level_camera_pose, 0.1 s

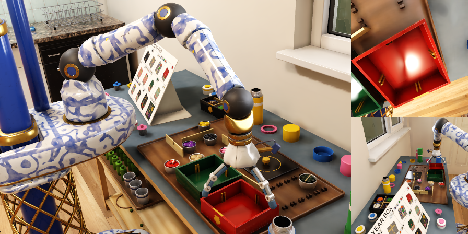R 129 632 832, 4 100 -7, -43 -4 -90, 142, tips 0 -102 133, 88 51 134, -88 51 134. Base. Camera 725, -4 43 90, 100 8 0
R532658458504600493457496410142t500500500i500500500m500500500 B500500500

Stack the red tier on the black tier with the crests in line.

R534659456504600493455495411142t500500501m500500501
